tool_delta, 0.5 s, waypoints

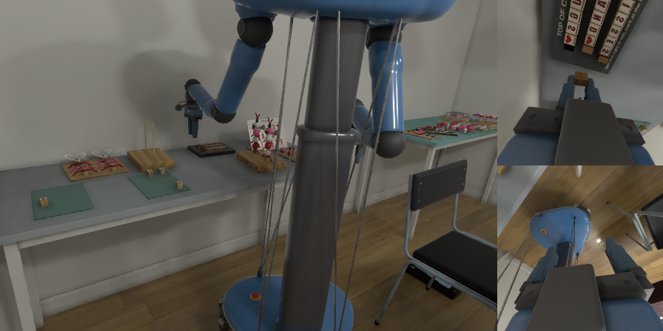R 437 419 1306, 0 100 0, 100 0 8, 94. L -253 404 1565, 0 100 -1, 62 -1 -79, 23. Base. Camera 512, 2 34 94, 100 -6 0

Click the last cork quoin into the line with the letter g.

R499500500 L534465539501501511491 B500500500
